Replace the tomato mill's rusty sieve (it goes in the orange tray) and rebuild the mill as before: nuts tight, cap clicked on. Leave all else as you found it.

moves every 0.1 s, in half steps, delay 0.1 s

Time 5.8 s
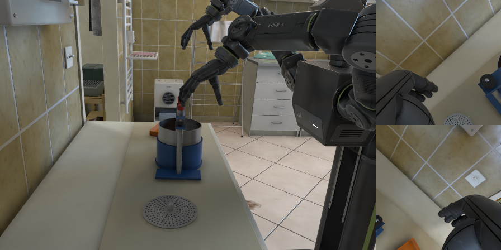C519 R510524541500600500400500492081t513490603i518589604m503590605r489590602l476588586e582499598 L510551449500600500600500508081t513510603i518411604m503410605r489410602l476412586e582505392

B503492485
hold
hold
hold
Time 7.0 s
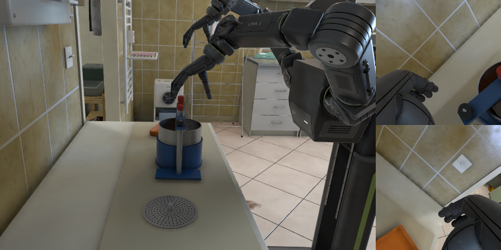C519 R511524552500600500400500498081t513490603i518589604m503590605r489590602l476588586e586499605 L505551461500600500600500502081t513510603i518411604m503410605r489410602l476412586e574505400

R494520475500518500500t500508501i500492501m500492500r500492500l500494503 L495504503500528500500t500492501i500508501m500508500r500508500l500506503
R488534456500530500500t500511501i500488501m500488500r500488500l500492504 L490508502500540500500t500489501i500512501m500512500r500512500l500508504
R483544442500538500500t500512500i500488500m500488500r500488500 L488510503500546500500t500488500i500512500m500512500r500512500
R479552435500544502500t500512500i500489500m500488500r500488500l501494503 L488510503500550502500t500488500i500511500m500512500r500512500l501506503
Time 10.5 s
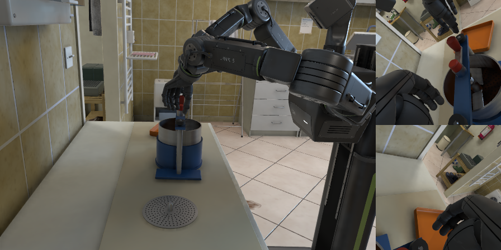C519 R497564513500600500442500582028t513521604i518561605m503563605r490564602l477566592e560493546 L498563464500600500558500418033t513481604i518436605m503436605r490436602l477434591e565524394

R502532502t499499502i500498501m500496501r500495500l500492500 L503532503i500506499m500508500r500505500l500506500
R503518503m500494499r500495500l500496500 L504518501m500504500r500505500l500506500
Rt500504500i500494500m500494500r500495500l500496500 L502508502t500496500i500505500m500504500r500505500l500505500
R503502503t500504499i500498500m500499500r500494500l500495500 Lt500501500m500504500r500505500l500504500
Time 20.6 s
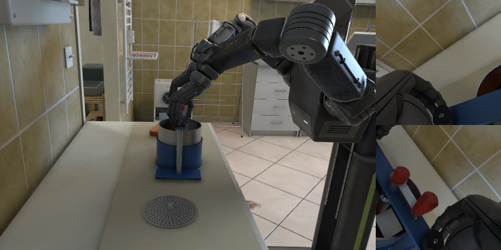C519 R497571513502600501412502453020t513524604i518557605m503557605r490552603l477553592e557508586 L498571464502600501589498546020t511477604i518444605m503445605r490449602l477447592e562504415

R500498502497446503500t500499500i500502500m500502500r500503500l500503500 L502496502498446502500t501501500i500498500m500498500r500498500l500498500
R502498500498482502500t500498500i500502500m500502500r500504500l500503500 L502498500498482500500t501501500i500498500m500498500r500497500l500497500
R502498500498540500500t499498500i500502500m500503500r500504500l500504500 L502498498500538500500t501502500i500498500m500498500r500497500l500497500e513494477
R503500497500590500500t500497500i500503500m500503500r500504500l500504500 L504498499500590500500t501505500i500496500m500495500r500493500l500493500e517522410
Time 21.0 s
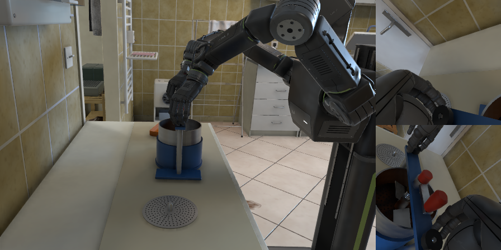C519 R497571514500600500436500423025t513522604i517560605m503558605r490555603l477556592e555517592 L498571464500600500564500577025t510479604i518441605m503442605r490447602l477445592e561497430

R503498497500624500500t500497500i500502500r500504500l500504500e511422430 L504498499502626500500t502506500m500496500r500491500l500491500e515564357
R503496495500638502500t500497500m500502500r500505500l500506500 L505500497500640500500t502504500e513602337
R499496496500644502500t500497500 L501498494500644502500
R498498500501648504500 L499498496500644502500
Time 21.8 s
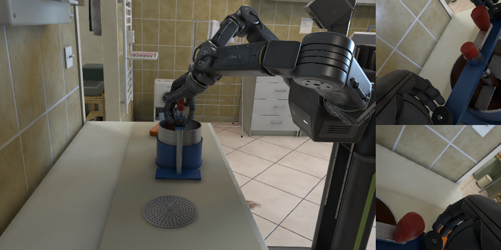C519 R497571513501600499414501551033t513517604i517562605m503562605r489563603l476565592e555499562 L498571464502600498586498448034t513484604i518437605m503437606r490437602l477435592e566519396

hold
hold
L503498503500502500500
hold
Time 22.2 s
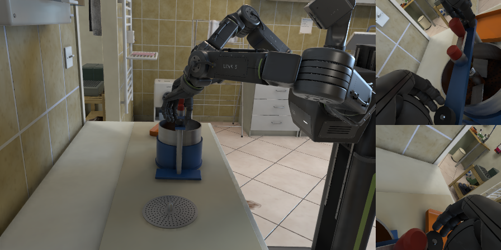C519 R497571513500600500429500571033t513517604i517562605m503562605r489563603l476565592e554499556 L498571464500600500571500430035t513484604i518437605m503437606r490437602l477435592e566523394

hold
hold
R502498502500518500500t500505500i500495500m501496500r500494500l500496500e505492468 L502498502500520500500t500495501i500505500m500506500r500505500l500505500
R503498503500534500500e506492452 L503498503500536500500
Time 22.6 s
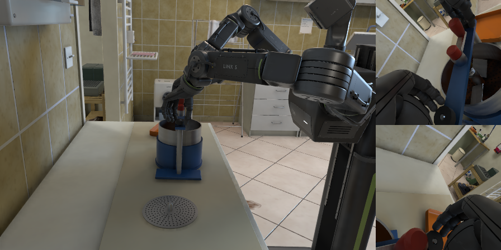C519 R497571513500600500429500571033t513517604i517562605m503562605r489563603l476565592e554499556 L498571463500600500571500429035t513484604i518437605m503437606r490437602l477435592e566523394

R502498502500532500500i500495500r500494500l500496500 L502498502500532500500t500495500i500505500m500506500r500506500l500505500
R502498500500510500500t499503500i500496500m500496500l501496500 L502500500500508500500m500501500r500505500l500505500
R500498502500460500500t500501500i500499500m500501501r500496500l501494500 L502498502500458500500t500494498i499502499m501501499r500506500l500506500
R503498503500410500500t501508498i500495499m500499500 L503498503498410500500t501488497i499505499m501502499e516440517
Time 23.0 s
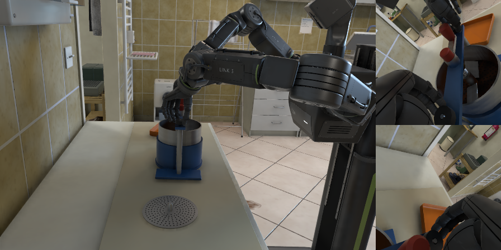C519 R497571513500600500440500580024t513521604i517558605m504558605r489556603l477560592e555498550 L498571463500600500560500420024t513480605i518443605m503444606r490443602l476442592e565526394

R503498503498376500500t502516496i500492498m500498499e508506619 L505496505498376500500t502482494i499509497m500504498
R505498503498360500500t501518494i500491497m500496498 L503496505500362502500
R503498503498354500500t501518495i500489497m500495499 L501496506501356504500t503483495i500511497m500505498r500501500l501501500
R503498503498354502500i500488497r500498500l500498500 L499496504499354504500t504485496i500512497e466432598
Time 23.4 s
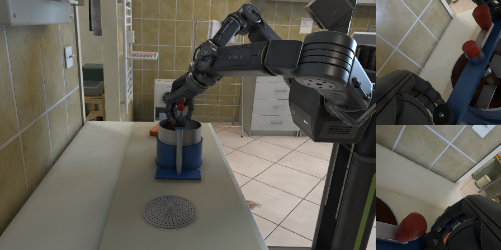C519 R497571513501600500406501534021t513523604i518557605m504557605r490553603l477555592e557498566 L498571463502600499594498466020t511476603i517442605m503444605r490448602l476446592e567515398

R503498503498354502500 L499496504499352504500e459438618
R501498504497358503500t501513497i499491498m500497499r500499500 L501496504497358503500t504488497i500508498m500504499e466430643
R499498504497380503500t501504499i499497499m500499499r500501500l500501500 L500496502497380503500t501495499i500502500m500501500e480434642
R498498502497410505500t501499500i500500499m500500499r500502500l500502500 L500496502497410503500t500500499i500499500m500499500r500499500l500499500e493444625
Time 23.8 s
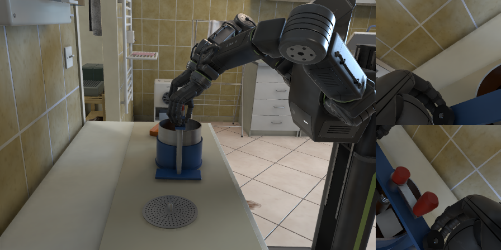C519 R497571513502600501412502453021t512524604i518557606m503557605r490552603l477553592e556508586 L498571464501600501589498546020t510477604i518444605m503445604r490448602l477447592e561504415

R500498502497448503500t500498500i500501500m500501500r500503500l500503500 L500496502498446502500t500501500i500498500m500498500r500498500l500498500
R500498500498484500500t499498500i500501500m500502500r500503500l500503500 L502496500498482502500t501501500i500498500m500498500r500497500l500497500
R502498500500540500500t499498500i500502500m500503500r500504500l500504500 L502496498500538500500t501502500i500497500m500498500r500497500l500497500
R503498497500590500500t500496500i500503500m500504500r500504500l500505500 L503498497500590500500t501503500i500496500m500496500r500496500l500496500
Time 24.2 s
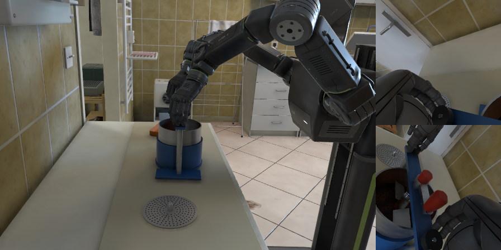C519 R497571514500600500436500423025t513521604i518560606m503558605r489555603l477556592e555517592 L498571464500600500565500576025t509479604i518441605m503442605r490447602l477445592e561497430

R505498497500624500500t500497500i500503500 L504498499500624500500t501503500i500498500e519558363
R503496495500640502500t500497500r500505500l500506500e500430410 L505500497500640500500t501503500m500498500r500496500l500495500
R500496498500646502500r500505500 L503498495502644502500t501502500r500493500l500493500e522594360
R498498500501646504500t500498500e485460376 L501498496502646502500t502502501
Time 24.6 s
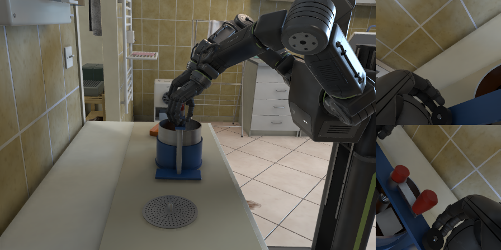C519 R498571513502600500404502472032t513518604i518563605m503562605r489559603l477562592e557505583 L498571464501600500596499528031t511482604i518438605m503438605r490442602l477441592e564503413

R498498502501646504500e488466363 L500498498503646503500i500499500l500497500
R502496502503642503500t500503500i500497500m500498500r500496499l500499500 L500496498503642503500t501497501i500503500m500503500r500504500l500502500
R504496501502620502500t500505500i500495500m500496500r500494499l500494500e493488375 L500496498503618505500t501494500i500505500m500505500r500506500l500504500
R504498499502590502500i500495500l500492500 L500496500505590503500r500506500l500504500
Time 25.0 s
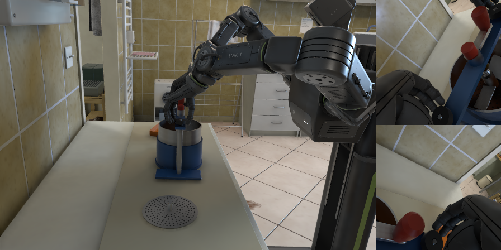C519 R497571514501600499414501552032t513517604i518562605m503562605r489562602l477565592e555499563 L498571464502600499585498448032t512483605i518438605m503439605r490438602l477436592e567517397

R502498502502554502500t500504500i500494500m500496500r500496500l500497499e500498436 L500498502503552503500t500495500i500505500m500505500r500504500l500504500
R502498502502516500500t500499500i500498500m500498501r500497500l500497499 L501498504502516502500t500495499i500501500m501500500r500504500l500506500
R503498503500460500500t500506499i500497499m500499500r500496500l500497500 L503498503500460500500t501488497i499504499m501501499
R503498503500410500500t501514496i500494498m500499499 L503498503500410498500t501481494i499508498m500502499
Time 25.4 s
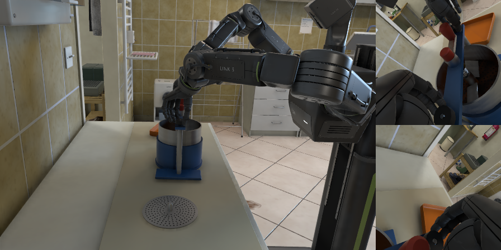C519 R497571513500600500440500580024t512520604i518557606m503557605r489556602l477558591e555498551 L498571463500600500560500420023t513479605i518443606m503444605r490444602l477442592e565524394

R503498503500376500500t502519494i499490497m500497498 L503498503500376500500i499508497
R503498503498360500500t502517495 L501496506500360502500t502482494i500511497m500505499r500502500l500502500e493430553
R503498503498356500500t501517495i499489497m500496499r500499500l500498500 L499496504499356504500i500512497
R503498503498354502500 L499496504499354504500t504483495l500502500e466436596
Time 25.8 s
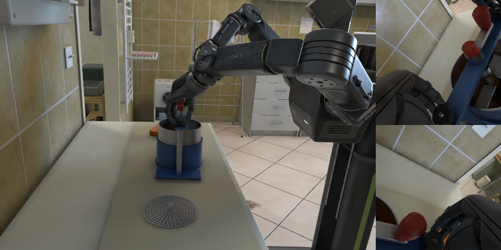C519 R497571513501600500406501534021t513523604i517557605m503556604r489553602l477555592e557498566 L498571463502600500594498466020t511476604i518442605m503443605r490446602l477445592e567514398

R502498502498354502500i500488497 L498496502499352504500e462432623
R501498504498358502500t501513497i500491498m500498500 L500496502497356505500t503487497i499508498m500504499e469422648
R501496504497380503500t501504499i500497499m500499499 L500496502497378503500t501495499i500503500m500501500e482430648
R498498502495410503500t501499500i499500500m500500499r500501500l500501500 L500496502497408503500t500500499i500499500m500499500r500499500l500499500e490450621
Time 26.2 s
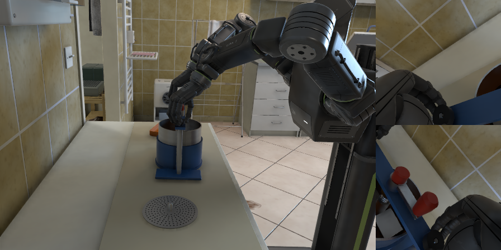C519 R497571513502600501412502453020t512524604i517557605m503556605r489552602l477553592e557508585 L498571464502600501589498546020t511477604i518443605m503444605r490448602l477447592e562503415

R500498502497446503500t500498500i500501500m500501500r500502500l500502500 L500496500498446502500t500501500i500498500m500498500r500498500l500498500
R500498500498484502500t499498500i500501500m500502500r500503500l500503500 L502496500498482502500t501501500i500498500m500498500r500497500l500497500
R502498500500540500500t499498500i500502500m500503500r500503500l500504500 L502498498500538502500t501502500i500498500m500498500r500497500l500496500
R503498497500590500500t500496500i500503500m500504500r500504500l500505500 L503498497500590500500t501505500i500496500m500496500r500494500l500493500e518520414
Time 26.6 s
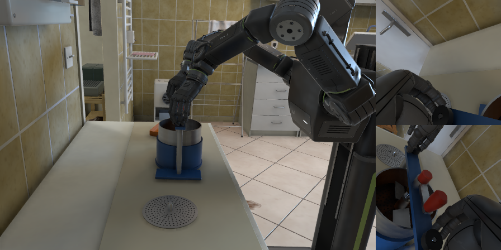C519 R497571514500600500436500423024t513521604i517560606m503558604r489554602l477555592e555517592 L498570464501600500564499576025t510479604i518441606m503441605r490446602l477445592e561497430

R505498497500624500500m500502500e511422430 L504500499500624500500t502505500i500497500r500492500l500491500e516562361
R503496495500638502500t500497500m500502501r500506500l500506500 L505498497500640500500e516594343
R500496498500644502500r500505500l500505500 L501498496502644502500
R496496501501648504500t500498500r500504500 L499498494503644503500
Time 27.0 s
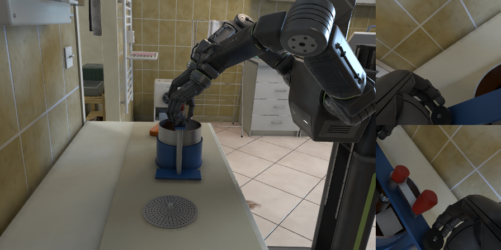C519 R498571513502600500404502472031t513518604i517562606m503561605r489559602l477561592e557505583 L498571465502600500596498527033t512483604i518438606m503438605r490438602l477436592e563504412

R498496502501648504500e486470362 L499498496503646503500i499500500
R502498502503644503500t500503500i500496499m501497500r500497500l500498500e487482359 L502496498503640503500t500497501i499504500m500503500r500504500l500502500
R504498501502620502500t500505500i500494499m501495500r500496500l500496500e496488372 L500496500503618505500t500495501i500506500m500505500r500506500l500504500
R504498499502590502500i500495500m500495500r500496500l500496500e500494400 L500496500505590503500t500495500i500506500m500505500r500506500l500504500
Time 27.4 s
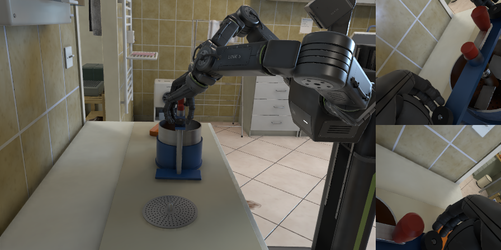C519 R497571514501600499414501552032t513517604i517562605m503561605r489562602l477564592e555499562 L498571464502600498585497448033t512484604i518438606m503438605r490438602l477435592e566518396

R504496499502552502500t500504500i500496500m500495500r500496500l500496500 L500496502505554503500t500494500i500504500m500505500r500504500l500504500
R502496502500516502500t500499500i500501500m499500500r500495500l500494500 L501498504502516502500t501494498i500504499m500501499r500506500l500508500
R503498503500460500500t501506499i500497499m500499499r500495500 L503498503500460500500t501487497i500507498m500502499
R503498503500410500500t501514496i500494498m500497498 L503498503498410500500t502481494i500511497m500503499
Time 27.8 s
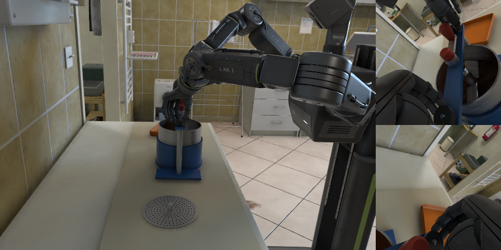C519 R497570513500600500440500580024t512520604i517557605m503556605r489556602l477558592e555498550 L498571463500600500560500420023t512479605i518443606m503444605r490445603l477442592e565525394

R505498503500376500500t502518495i500491498m501496499e508506617 L503498503498376500500t502481494e510420537
R503498503500360500500 L501496506500362502500t503481494i499512496m500504499r500501500l500502500
R503498503498356500500t501517495i500490498m500495499r500499500l500498500 L501496504500356502500i499513496m501505498
R503498503498354502500i500489497m500494498r500498500 L498496502501354504500e469430599
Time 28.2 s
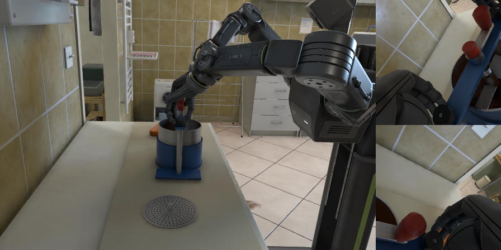C519 R497571513501600500406501533021t513523604i518557605m504556605r489553602l477555592e557498566 L498571463502600499594498466020t510476604i518443606m503444605r490448602l477447592e567515398

R502500502498354502500t500517495m500494498l500498500 L500496502499352504500t506482494e461434621
R502498502498360502500 L500496502497360503500e468430640
R501498504497400503500t501517495 L500496502497400503500
R499498504497444503500 L500496502497444503500e489470572
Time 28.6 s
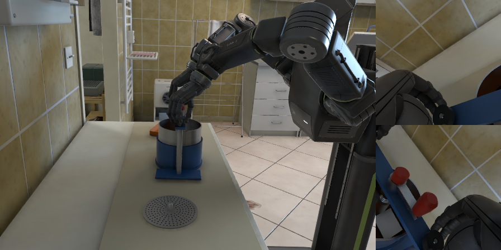C519 R497571513501600501411502454020t512524604i518557605m503556605r489551602l477553592e557508586 L498571464501600501589498546020t511477604i519444605m504444604r490449602l477448592e562503415

hold
R500498500
hold
Lt506481494
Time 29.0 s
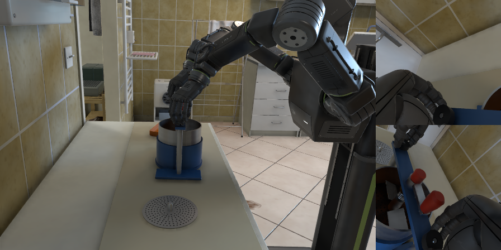C519 R497570513500600500425500433020t513524604i518557605m503555605r489551602l477553592e556513590 L498571464500600500575500566020t511477604i519444605m504444605r490449602l477448592e561499424

hold
R502498500500490500500t501509498i499494499m500497499 L500496502500490500500t503490498i499506499m500502500e498492519
R502500500500472500500t500501500i500500501m500500501 L500496502500472500500t499500500i500501500m500499500e497484544
R502500502500466500500t500499500i500501500m500501500r500501500l500501500 L500496502500466500500t500501500i500499500r500499500l500499500
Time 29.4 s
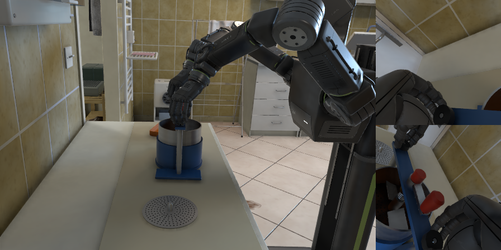C519 R497570513500600500426500433020t513523604i518557605m503555605r489551602l477553592e556514591 L498571464500600500574500567020t511477604i519444606m504444605r490449602l477448592e561499425

R502500502t500499500i500502500m500502500r500502500l500502500 Lt500501500i500498500m500498500r500498500l500498500
R502500500500514500500t500498499i500502499m500502499r500503500l500503500 L502498502500514498500t501501500i500498500m500498500r500497500l500497500
R504500499500566500500t500497500i500502500m500503500r500504500l500504500 L502500500500566498500t501502500i500497500m500498500r500496500l500496500
R505498497500610500500t499495500i500504500m500505500r500509500l500509500e521410436 L504500499500610500500t502506500i500496500m500494500r500491500l500491500e520538387
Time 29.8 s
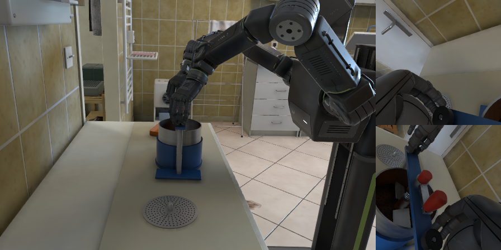C519 R497571514500600500434500425024t513521604i518560606m503557605r489553602l476554592e555517592 L497570464500600500566500575025t510479604i519442606m504442605r490447602l477446592e561497429

R503496497500634502500r500509500l500509500e510418418 L506500499502634500500t502504500r500491500l500490500e520576352
R502496498500642502500i499501500 L505498497502644502500i499498500m500497500e521598348
R498496498501646504500 L501498496502646502500m500501500
R498496500501646504500e485462368 L499498496501646504500m500501500
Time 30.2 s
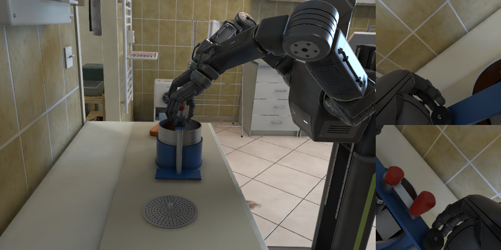C519 R498571513502600500402502482033t513517604i518563606m503562605r489562602l476564592e557504581 L498571464502600500598498518034t512484604i518438606m503436605r490438603l477436592e564506409

R500496502503648503500 L500496498503646503500
R502498502502632502500t500505500i500494500m501495500r500496500l500496500e489488367 L500496498503630503500t500494500i500507499m500505500r500506500l500504500
R504498499502606502500e497492386 L500496498505604503500t500495500
R504498499502572502500i500494500m500495500r500496500l501496500 L500496500505570503500t500495500i500506500m500505500r500506500l500504500
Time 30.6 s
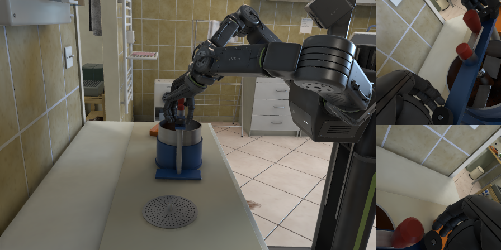C519 R497571513501600499420501559031t513517604i517561606m503561605r489562602l476564592e555499560 L498571464502600499580498440032t512483604i518439606m504438605r490438603l477436592e566520395

Rt500501500m500496500r500496500l501495500 Lt501500500i500501500r500504500l500505500
R503498503500488500500t501504499i500497499m500500499r500493500l500493500 L503498503500490502500t501493498i500503499r500504500l500506500
R503498503500432500500t501512497i500493498m500499499 L503498503498434500500t501486496i500507498m500502499
R503498503500390500500t502518495i500490497m500497499 L503498503498390500500t501481494i499509497m500503498
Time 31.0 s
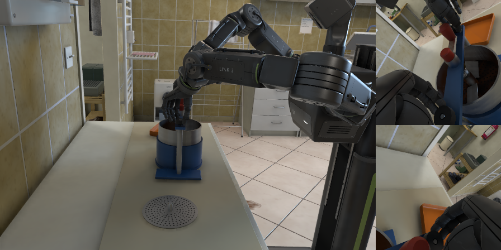C519 R497571513500600500439500579023t512520604i518557606m503556605r489556602l477557592e555498551 L498570463500600500561500421024t513479604i518443605m504443605r490445603l476442592e565525394

R505498503500366500500m500497499 L503496505500366500500t502483495i499510497e504418546
R503498503498358500500t501518495i499489497m500496499r500498500l500499500e505534640 L501496504500358502500i499512497m500504499r500502500l500502500
R503498503498354500500i499488497m500496499l500498500 L499496504501354504500
R503498503498354502500 L498496502499354504500e463436609
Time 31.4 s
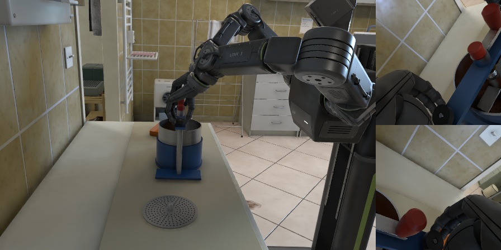C519 R497571513501600500403501524020t513523604i518556605m503556604r489552602l476554592e557499569 L498571463502600500597498476021t511476604i518443605m503443604r490447603l476445592e566513399

R503498503498352502500m500495499 L500498502497354505500e462432633
R500498502497368505500t501509498i500493498m500497499 L500496502497368503500t502492498i500506498m500502499e473430647
R498498502497394503500t500499500i500499500m500499500l500501500 L500496502497392503500t500499500i500499500m500499500e486438638
R498498502497428503500t500499500i500501500m500501500r500502500l500502500 L502496502497428503500t500501500r500498500l500498500e497456605
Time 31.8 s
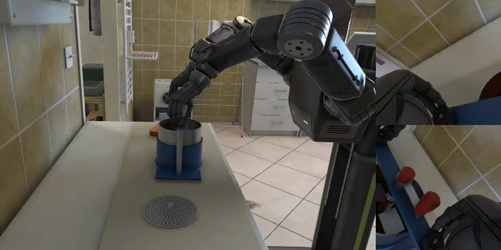C519 R497570513501600501416502445020t512523604i518557606m503556605r489551602l476552592e556511588 L498571464501600501584498554021t510477604i518444605m503444604r490449603l476446592e561502418

Rt500498500i500501500m500502500r500503500l500503500 L502496500t501501500i500498500m500498500r500497500l500497500
R502498500498510500500t500498500i500502500m500503500r500503500l500503500 L502498500498510500500t501502500i500498500m500498500r500497500l500497500
R504498499500566500500t500497500i500502500m500503500r500503500l500504500 L502498498500566500500t501502500i500497500m500497500r500497500l500497500
R505498497500610500500t500496500i500504499m500504500r500509500l500509500e519412438 L504500499500610500500t501503500i500497500m500497500r500496500l500496500e514546378
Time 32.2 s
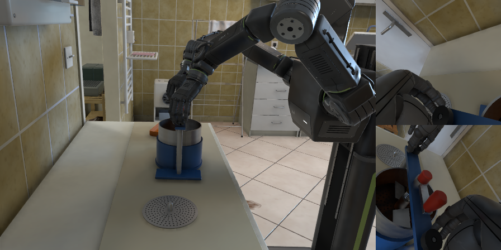C519 R497571514500600500435500424025t513521604i518559606m503558605r489553602l476555592e555517592 L498570464500600500566500575026t510479604i518441605m503441605r490446603l476444592e561496430

R503496495500634500500t500496500r500509500l500509500 L506498499502634500500m500498500l500497500e514586341
R501496496500644502500 L503498495502642502500t501503500r500496500l500496500e516608341
R498498498501646504500m501501500 L501498494502644502500i500499500r500495500l500495500
R498496502501648504500e490458365 L501498496501646504500t501502500m500499500r500495500l500495500
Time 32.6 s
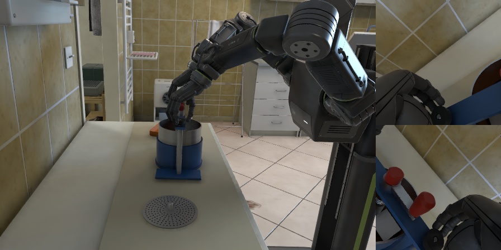C519 R497571513502600500402502482033t513517604i518563605m503562605r489562602l476564592e557503580 L498570465502600500598498517031t511482604i518438605m503439605r490442603l476440592e564506409

R501496504501648504500i500499500m500501500 L502498498501646504500
R502496502503632503500t500505500i500496500m500496500r500496500l501496500 L500496498503630503500t501495500i500505500m500504500r500506500l501504500
R504498499502606502500e490502392 L498496498505604503500t501496500r500506500l501504500
R504500499502570500500i500496500m500495500r500496500e500498418 L498496500505572503500t501496500i500505500m500504500r500506499
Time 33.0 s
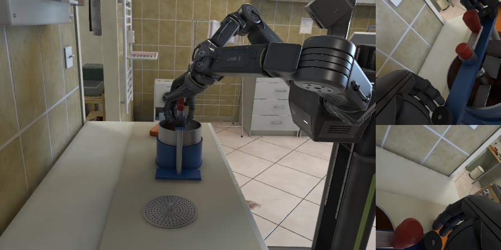C519 R497570514500600499420501560032t513517604i518562605m503562605r489562602l477564592e555498559 L498570464501600498580498441032t512483604i518439605m503439605r490439603l477436592e566520395

R504498501t500504500i500496500m500495500r500496500l500496500 Lt500502500i500504500m500504500l500504500
R505498503500488500500t500498500i500496500r500496500 L503498503500488502500t500497500i500501500m501500500r500503500l500506500
R503498503500434500500t500501500i500501500m500501500r500495500l500495500 L503498503500432500500t501490498i500505498m500501499
R503498503500390500500t501507498i500498499m500500499e503504606 L505498503500390500500t502482496i499508498m500502499e514430526
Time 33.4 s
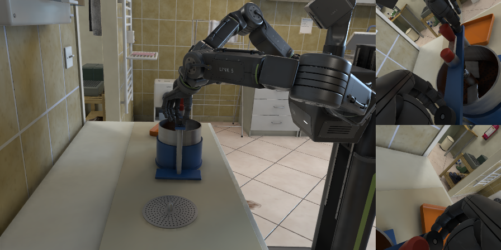C519 R497570513500600500439501579024t512520604i518557605m503556605r489556602l477559592e556497550 L498570463500600500561500421025t512481604i518443605m503444605r490445602l477442592e565525394

R504498501500366502500t501514497i500495499m500498499r500500501l500499500 L505498503500368500500t502483495i499508497
R503498503498358502500t502518495i499491498m500495499r500499500l500499500 L501496504500358502500t503483495i499511497m500504499r500502500l500502500
R503498503498354502500t501516495m500495498 L499496504498354502500i500513497m500505499r500503500e473426590
R502498502498354502500t501517495i499489497m500494498r500497500l500497500 L498496502499352504500t504485496
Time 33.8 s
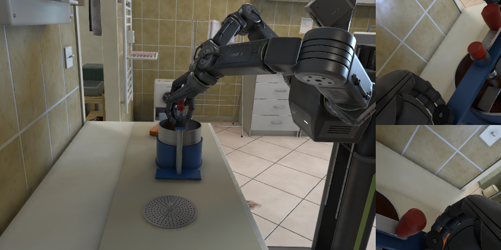C519 R497570513501600500403501524021t513523604i518558605m503556605r489554602l477556592e557499569 L498571463502600500597498476020t511476603i517443605m503443604r490447602l477445592e566514399

R502498502498354502500m501494498 L500496502497352505500e462430633
R500498502498368502500t501508498i500494499m501497499r500499500l500499500 L500498502497368503500t502492498i499506498m500502499r500499500e473428645
R501498504497394503500t501500500i501500500m500499500r500502500l500502500 L502496502497394503500t500499500i499499500m500499500e488434638
R500498502497430503500t501499500i500501500m500501500r500503500l500503500 L502496502497428503500t501500500i500498500m500498500r500498500l500498500e497456605
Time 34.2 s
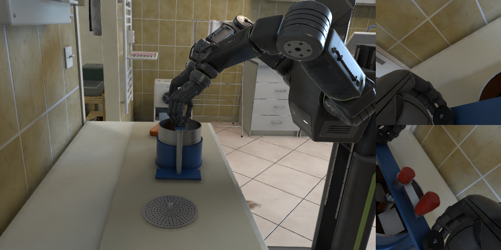C519 R497570513501600501416502445021t512524604i517558605m503557605r489551602l477553592e556510588 L498571464501600501584498554020t510477604i518444605m503444605r490449602l477447592e561502418

Rt500498500i500501500m500502500r500504500l500504500 Lt501501500i500498500m500498500r500497500l500497500
R502498500498512500500t500498500i500502500m500502500r500503500l500504500 L502498500500510500500t501502500i500498500m500498500r500497500l500497500
R502498500500566500500t500497500i500502500m500503500r500503500l500504500 L502498498500566500500t501502500i500497500m500498500r500497500l500497500
R503498497502608500500t500497500i500503500m500503500r500503500l500503500 L503498497500610500500t501503500i500497500m500497500r500496500l500496500e520536385
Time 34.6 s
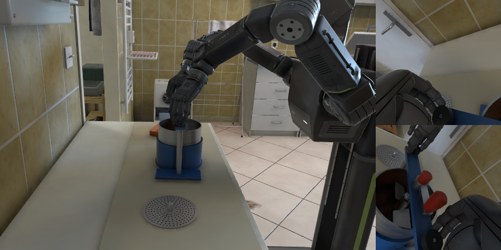C519 R497570514500600500434500425026t513521604i517560605m503558605r489555602l477558592e555517592 L498570464500600500566500575025t510479604i518441605m503441605r490446602l477444592e561497430

R503496495500632500500t500497500i500502500m500503500r500505500l500505500e507422419 L505498497500634500500r500497500l500497500e518574351
R501496496500644502500t499497500r500506500l500505500 L503500497502642500500t501503500r500495500l500495500
R498498498501646504500 L501500496502644502500r500494500l500494500
R498498502503648503500e490456363 L500498498503646503500t501502500m501499500
